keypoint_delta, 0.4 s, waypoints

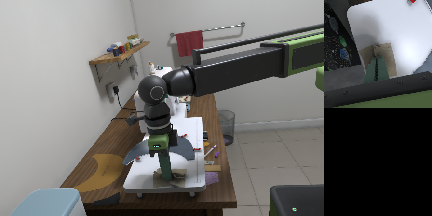R -47 415 554, 0 100 0, 14 0 99, 3. Camera 1253, -5 35 93, 99 15 0

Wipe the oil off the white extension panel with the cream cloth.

R545501480499500497500500506
